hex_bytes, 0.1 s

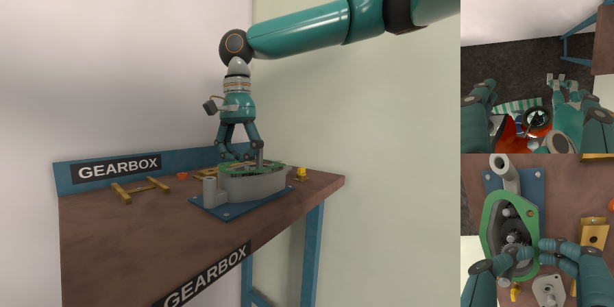R 18 87 405, 2 100 -1, -70 2 72, 5, tips 0 -13 129, 12 9 130, -12 9 131. L -425 -196 -54, 0 100 0, 82 0 57, 126, tips 0 75 145, 12 -74 147, -12 -74 147. Base. Head -34 10. Camera 148, 0 17 99, 100 0 0

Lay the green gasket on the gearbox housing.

80080281B800800800FFF800800800800800800800800800800800800800800800000800800800800800800800800800800800800800800
